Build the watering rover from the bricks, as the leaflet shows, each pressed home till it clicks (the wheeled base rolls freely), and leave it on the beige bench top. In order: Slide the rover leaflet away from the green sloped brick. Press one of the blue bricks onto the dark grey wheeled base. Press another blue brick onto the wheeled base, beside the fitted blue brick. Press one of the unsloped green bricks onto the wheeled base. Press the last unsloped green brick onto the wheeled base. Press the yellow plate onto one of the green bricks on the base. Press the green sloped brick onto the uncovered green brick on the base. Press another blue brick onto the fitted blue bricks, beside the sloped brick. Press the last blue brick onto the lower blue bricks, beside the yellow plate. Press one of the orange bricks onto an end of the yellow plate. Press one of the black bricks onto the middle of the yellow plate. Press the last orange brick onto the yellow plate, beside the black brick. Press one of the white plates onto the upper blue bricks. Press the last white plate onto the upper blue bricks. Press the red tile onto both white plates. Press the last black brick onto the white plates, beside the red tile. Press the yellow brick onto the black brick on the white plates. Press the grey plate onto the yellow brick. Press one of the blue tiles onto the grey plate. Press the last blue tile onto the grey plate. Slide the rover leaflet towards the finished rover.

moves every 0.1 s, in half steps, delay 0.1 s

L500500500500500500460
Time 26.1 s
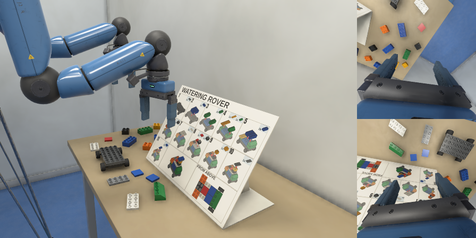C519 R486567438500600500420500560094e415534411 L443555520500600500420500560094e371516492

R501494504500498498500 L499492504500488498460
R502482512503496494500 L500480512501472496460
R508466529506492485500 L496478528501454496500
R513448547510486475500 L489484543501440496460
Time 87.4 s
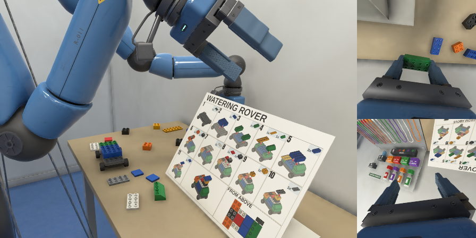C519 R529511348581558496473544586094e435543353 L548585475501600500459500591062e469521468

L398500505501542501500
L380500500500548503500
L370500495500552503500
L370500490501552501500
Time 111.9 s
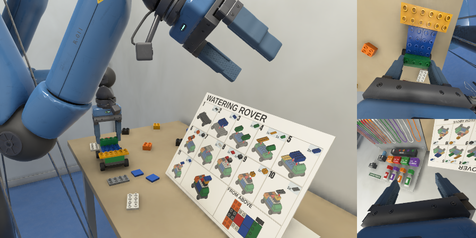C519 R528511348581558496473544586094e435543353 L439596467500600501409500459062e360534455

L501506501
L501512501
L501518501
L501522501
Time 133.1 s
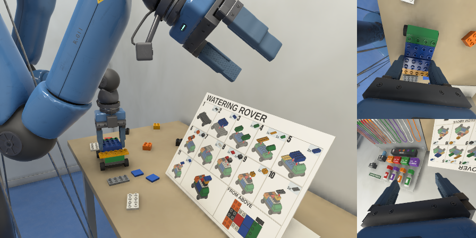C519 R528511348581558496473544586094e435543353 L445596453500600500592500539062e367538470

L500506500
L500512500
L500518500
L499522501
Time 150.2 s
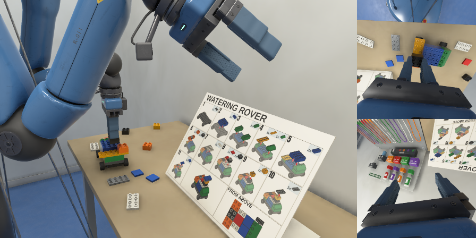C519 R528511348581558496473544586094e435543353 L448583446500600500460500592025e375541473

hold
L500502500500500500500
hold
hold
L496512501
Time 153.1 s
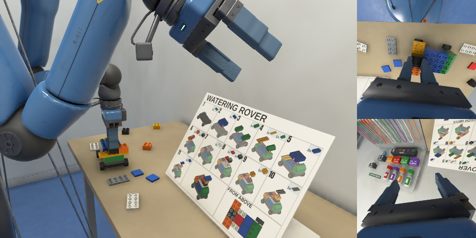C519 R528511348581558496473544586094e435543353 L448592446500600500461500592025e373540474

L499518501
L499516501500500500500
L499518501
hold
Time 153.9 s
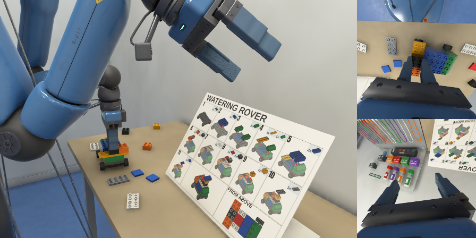C519 R528511348581558496473544586094e435543353 L448592446501600500461500592025e373540474

L499498501500500500508
hold
hold
L500498500500498500512
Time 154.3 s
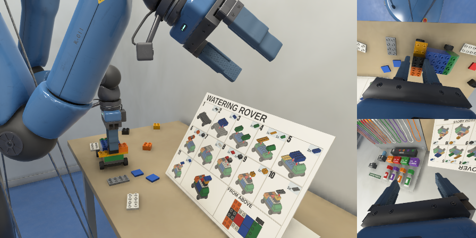C519 R528511348581558496473544586094e435543353 L448592447501600500461500592035e372540474

L503488506500492500500
L509476516499482501500
L521478535499464501500
L534486554500448500500
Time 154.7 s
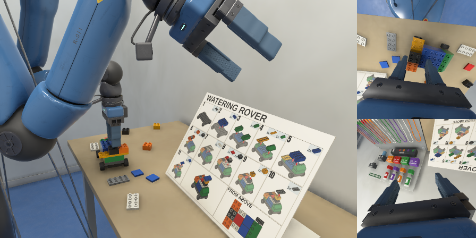C519 R528511348581558496473544586094e435543353 L449589449500600499451501587047e372540472

L545492575501442501500
L555498594501442501500
L559502598501440499500
L555506594501440499500
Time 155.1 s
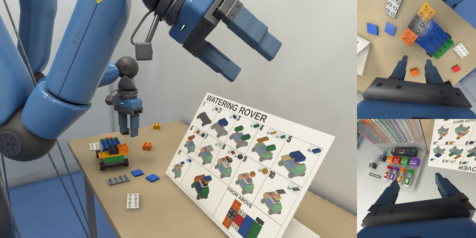C519 R528511348581558496473544586094e435543353 L460588467500600499418501558047e380543460

L547518579501444501500
L537534564501448501500
L527544543503460500500
L517546527501474499500
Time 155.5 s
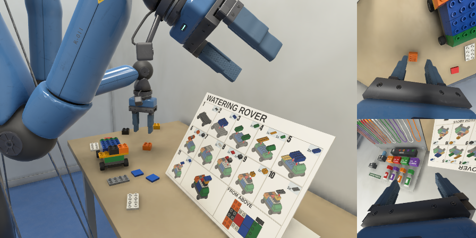C519 R528511348581558496473544586094e435543353 L469593483500600499402500520047e394546458

L508536514501486499500
L501522504
L500510500
hold
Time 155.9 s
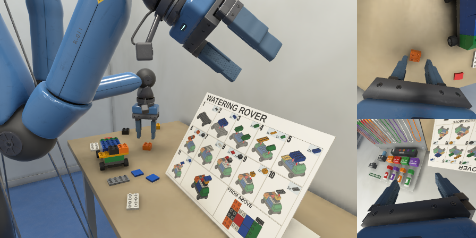C519 R528511348581558496473544586094e435543353 L471600486500600500401500511047e396546458

hold
hold
L503518497500502500500
L507536496
L506530497500502500500
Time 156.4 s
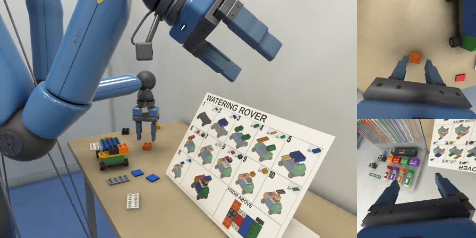C519 R528511348581558496473544586094e435543353 L471603486500600500401500512047e396546458

L503516500
hold
L500502500
L500500500500500500460
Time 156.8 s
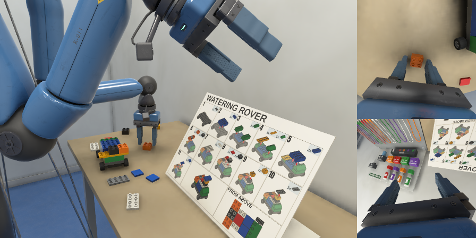C519 R528511348581558496473544586094e435543353 L472607485500600500401500512047e397546459

L500500500500500500460
L500500500500500500460
hold
L500498500500500500462
hold
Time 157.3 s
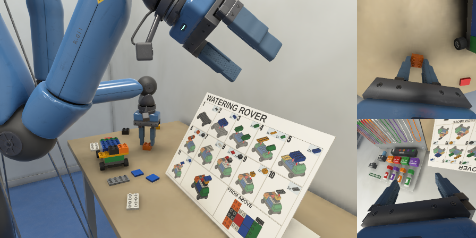C519 R528511348581558496473544586094e435543353 L472607485500600500401500512025e397546459

hold
L500500500
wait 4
L497486497500504500500
L492468491500510500500
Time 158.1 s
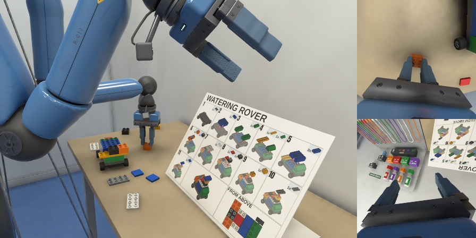C519 R528511348581558496473544586094e435543353 L472606485500600500401500513025e397546459

L481446477500526500500
L470428459500540500500
L454424439500548500500
L440432422499552501500
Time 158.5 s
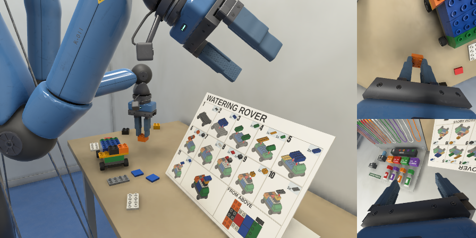C519 R528511348581558496473544586094e435543353 L467593479501600500406501535025e392546458

L431448408499552501500
L428464406499552501500
L431482411499552501500
L438496419499550501500
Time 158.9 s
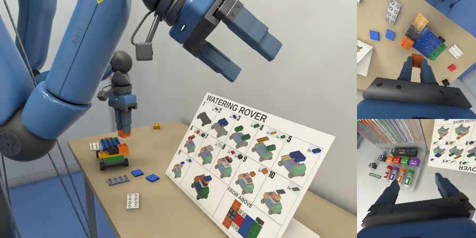C519 R528511348581558496473544586094e435543353 L452583459501600501428500569025e376542462

L450500432499546501500
L461500446499542501500
L472502461499532501500
L480504475499520501500
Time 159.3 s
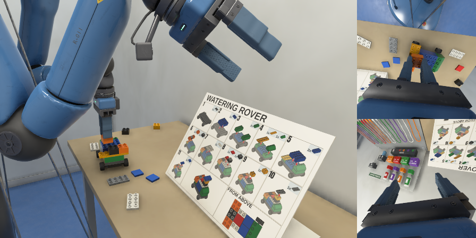C519 R528511348581558496473544586094e435543353 L442582445500600501455500589025e371538477

L489508488499510501500
L497510497
L501508499
hold
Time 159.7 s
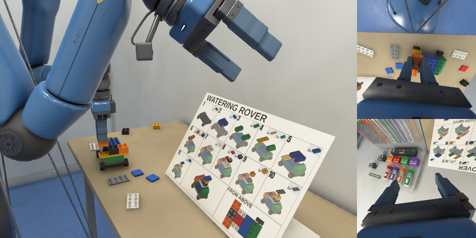C519 R528511348581558496473544586094e435543353 L440584443500600500461500592025e371538480

L500500500
hold
hold
L499510499501500499500
L497522497
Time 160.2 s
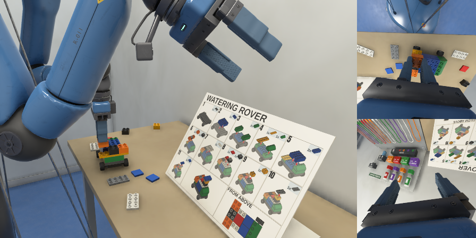C519 R528511348581558496473544586094e435543353 L440585443500600500461500592025e371538480

L497524497
L500520500
L501516501
L501512501
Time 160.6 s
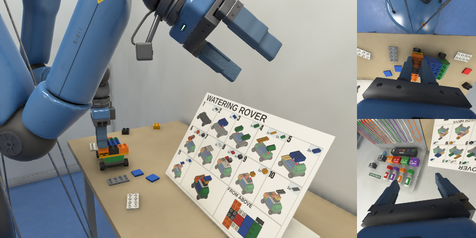C519 R528511348581558496473544586094e435543353 L440590442500600500461500592025e371538482

L501508501
L500506503
hold
L500502500
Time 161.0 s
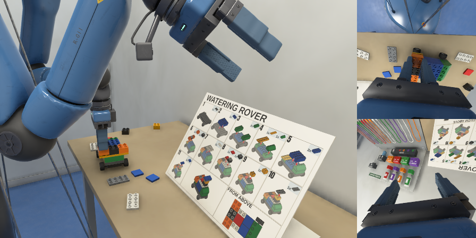C519 R528511348581558496473544586094e435543353 L440591443500600500461500592025e371537481

hold
hold
hold
L500500500
L500496500
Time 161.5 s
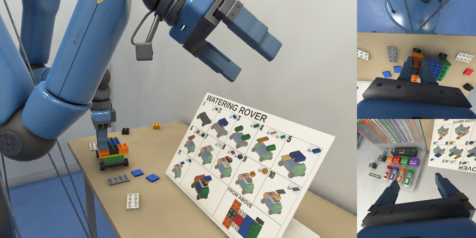C519 R528511348581558496473544586094e435543353 L440591443500600501461500592025e371537481

hold
L499498501499502499500
L499502501
L499502501499500501500
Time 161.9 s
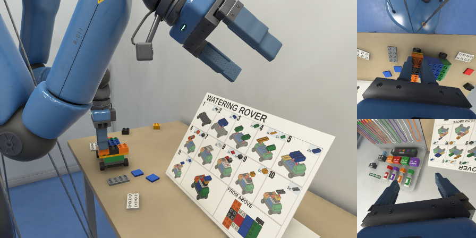C519 R528511348581558496473544586094e435543353 L440591443501600500461500592025e370537481

L500502500
L500502500
L500502500
hold
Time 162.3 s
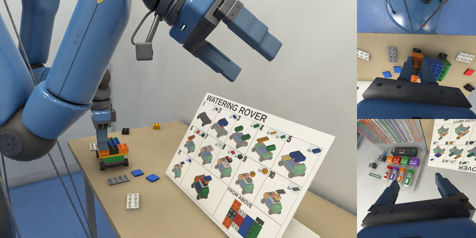C519 R528511348581558496473544586094e435543353 L440591443500600499461501592025e370537481

hold
hold
L500506500
L500510500
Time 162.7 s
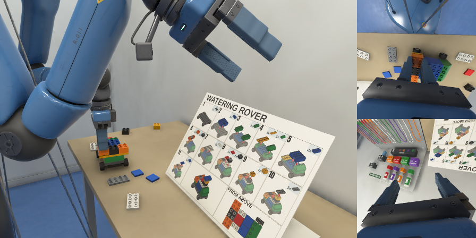C519 R528511348581558496473544586094e435543353 L440592443500600499461501592025e370537481

L500514500
L499518501
L499516501
L499518501
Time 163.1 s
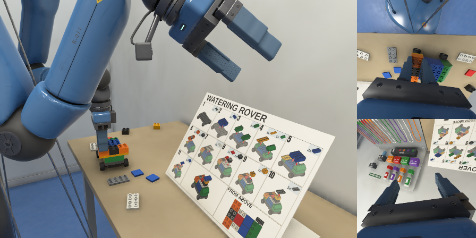C519 R528511348581558496473544586094e435542353 L440592443501600499461501592025e370537481

hold
hold
L497508503
L497500503501500501510
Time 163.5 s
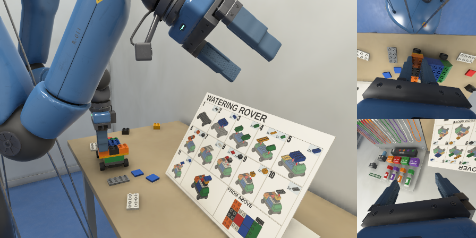C519 R528511348581558496473544586094e435543353 L440593443501600499461501592025e370537481

L499498501501500501508
hold
hold
L500496500500502500512
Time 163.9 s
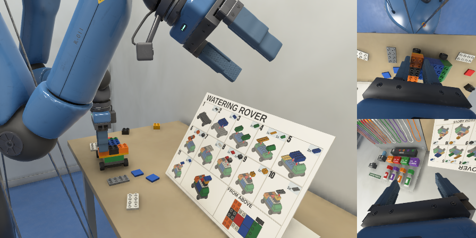C519 R528511348581558496473544586094e435543353 L440592443500600500461500592033e370537481

L503486497500512500500
L507476490500524500500
L515478478500544500500
L525486466500562500500
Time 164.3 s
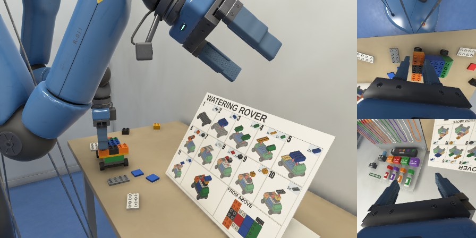C519 R528511348581558496473544586094e435543353 L441589441500600500475500597044e371538481

L536494450500568500500
L545498436500568500500
L551498425500568500500
L557500420500568500500
